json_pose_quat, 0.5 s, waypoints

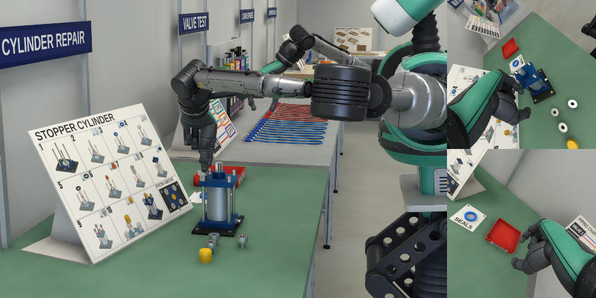R 446 -288 231, 0 0 -100, 100 -1 0, 23, tips 15 20 124, 15 73 125, 6 44 75, -10 40 66, -22 39 60. L 496 204 179, 0 1 -100, -6 100 1, 19, tips 15 -23 124, 15 -70 125, 6 -43 74, -10 -40 66, -21 -39 59. Base. Camera 178 1563 525, 20 -96 -22, -98 -20 0
{"right": {"position": [0.446, -0.288, 0.231], "rotation": [0.001, 0.710, 0.704, 0.001], "gripper": 0.023, "thumb": [0.015, 0.020, 0.124], "index": [0.015, 0.073, 0.125], "middle": [0.006, 0.044, 0.075], "ring": [-0.010, 0.040, 0.066], "little": [-0.022, 0.039, 0.060]}, "left": {"position": [0.496, 0.204, 0.179], "rotation": [0.002, -0.030, 1.000, 0.005], "gripper": 0.019, "thumb": [0.015, -0.023, 0.124], "index": [0.015, -0.070, 0.125], "middle": [0.006, -0.043, 0.074], "ring": [-0.010, -0.040, 0.066], "little": [-0.021, -0.039, 0.059]}, "base": [0.000, 0.000, 0.000]}

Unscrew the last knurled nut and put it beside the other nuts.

{"right": {"position": [0.447, -0.288, 0.230], "rotation": [0.000, 0.710, 0.704, 0.001], "index": [0.015, 0.072, 0.125], "middle": [0.007, 0.044, 0.074], "little": [-0.021, 0.039, 0.060]}, "left": {"position": [0.518, 0.137, 0.183], "rotation": [0.001, 0.492, 0.871, 0.004], "middle": [0.006, -0.044, 0.074], "little": [-0.021, -0.038, 0.059]}}
